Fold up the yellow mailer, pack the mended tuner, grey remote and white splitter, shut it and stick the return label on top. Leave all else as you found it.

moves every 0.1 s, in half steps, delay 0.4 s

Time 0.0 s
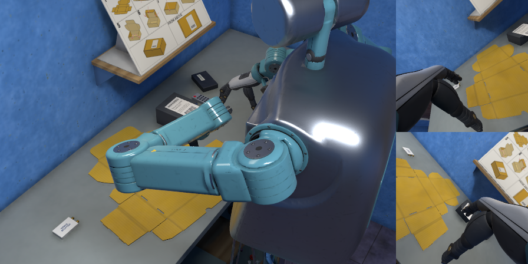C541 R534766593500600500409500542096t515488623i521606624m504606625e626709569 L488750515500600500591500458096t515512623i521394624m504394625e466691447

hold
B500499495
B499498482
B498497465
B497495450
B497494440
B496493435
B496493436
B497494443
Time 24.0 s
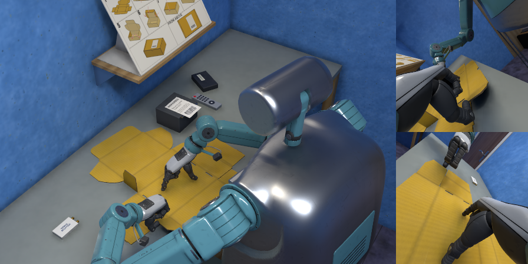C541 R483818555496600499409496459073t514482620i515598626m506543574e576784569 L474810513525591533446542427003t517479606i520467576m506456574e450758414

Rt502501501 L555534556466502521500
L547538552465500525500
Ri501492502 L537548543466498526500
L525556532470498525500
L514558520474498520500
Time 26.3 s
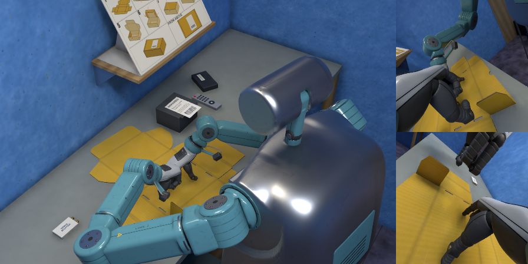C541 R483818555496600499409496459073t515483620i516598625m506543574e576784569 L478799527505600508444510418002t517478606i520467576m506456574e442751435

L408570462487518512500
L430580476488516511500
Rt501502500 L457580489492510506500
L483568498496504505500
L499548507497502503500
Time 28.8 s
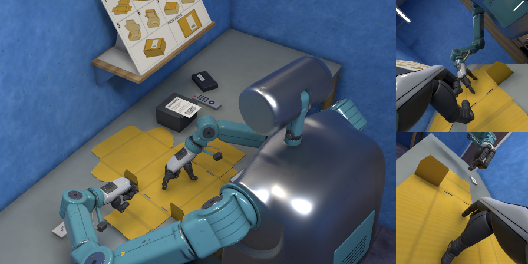C541 R483818555495600499409495460070t515484620i515595626m506543574e576784569 L452798522536586538441552438002t517478606i520467576m506456574e446759429

L499502502500500500500
Ri502499500 L497502500
hold
Ri502500500
hold
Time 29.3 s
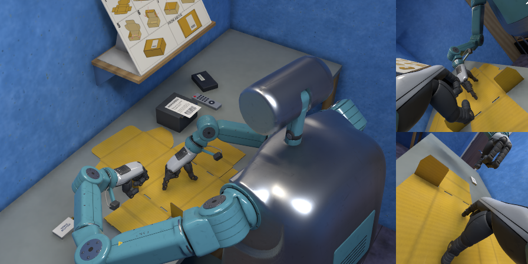C541 R483818556495600499409495460070t515484620i516595626m506543574e576784569 L458793529528591529437540434002t517478606i520467576m506456574e444754433

hold
Ri503499501 L494468498
L489436491499500502500
L473430476489494509500
L455452458480488517500
L440496445470486525500
Ri502500500 L438542440464486529500e495466475
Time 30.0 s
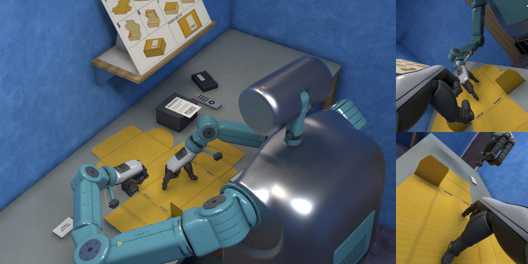C541 R483818556495600499409495460070t515484620i516595626m506543574e576784569 L457788528528591530437541434002t517478606i520467576m506456574e443753432

L448582450469494526500e498488490
Ri502501500 L462604464477504520500
L477618475483512514500
Ri503501500 L486618483486514509500
L492610491492510506500
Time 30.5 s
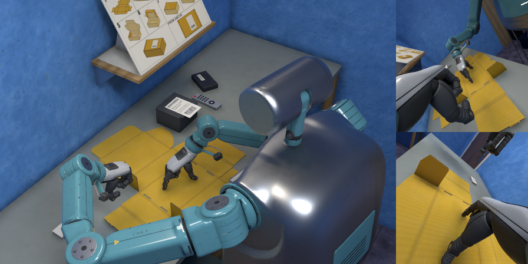C541 R483818556495600499409495460070t515484620i516595626m506543574e576784569 L444787515507599509439512421002t517478606i520467576m506456574e441742426

L498596499496506505500
L503572505e507524519
L506548508
L509524514
L514510515
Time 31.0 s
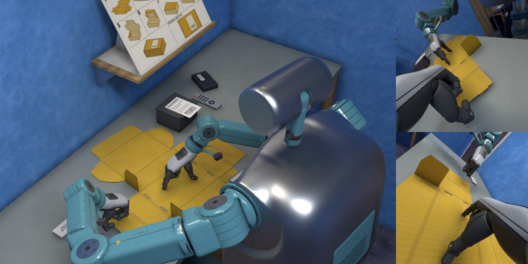C541 R483818556495600499409495460070t515484620i516596626m506543574e576784569 L440816509498600497432496427002t517478606i520467576m506456574e443750429

L514508515
L512504513
L514490512504502495500
L512474511509502489500
L503460505517500483500
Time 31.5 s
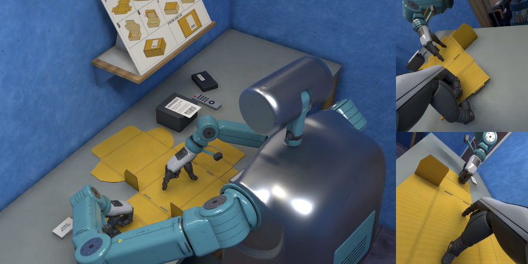C541 R483818556495600499408495460070t515484620i516596626m506543574e576784569 L442823511496600496432495427003t517479606i520467576m506456574e444753433

Ri502500500 L502452504524500476500
Ri502499500 L506448508529500470500
L509446514533500468500
Ri502499501 L514448517533500468500
Rt501500500 L516450522532500469500
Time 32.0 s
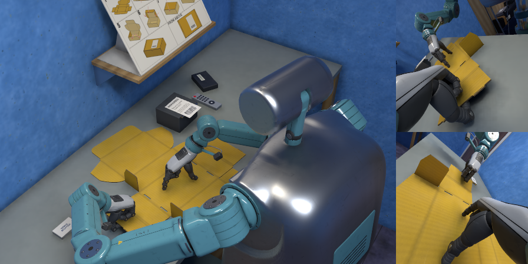C541 R483818556495600499408495460071t515484620i516596626m506543574e576784569 L445817514505600505431507428002t517478607i520467576m506456574e444753432

Ri502498501 L520456526525500474500e504510501
L526460528519500482500
L529466531507500492500
L531470535496500502500
L532474539488500511500
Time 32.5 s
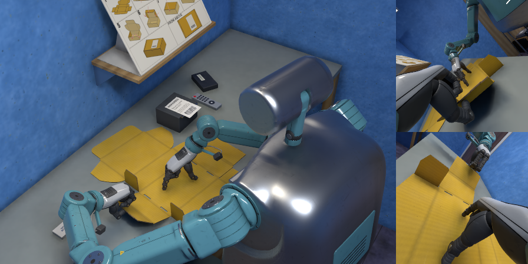C541 R483818556495600499409495460071t515483619i516595626m506543574e576784569 L449803519531589533439545435002t517479607i520467576m506456574e446757427

L534478537484500515500
L523488525488500511500i500501500
Li499502499
Li499503498
hold
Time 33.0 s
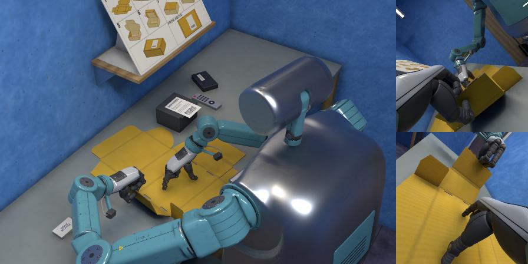C541 R483818556495600499409495460071t515483619i515595626m506543574e576784569 L457794528531589533439545435003t517479607i520466577m506456574e445755430

hold
hold
hold
Rt500501500
hold
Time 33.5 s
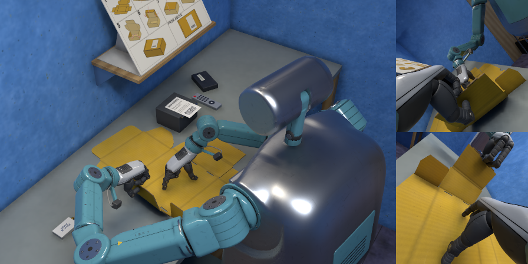C541 R483818556495600499409495460071t515483619i515595626m506543574e576784569 L459792530528591529437540433003t517480607i519468576m506456574e443753433

Ri503499501
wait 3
Ri503500500
Ri503501500
Ri503502500
Ri503502500
hold
Ri503502499
Ri502503499
hold
hold
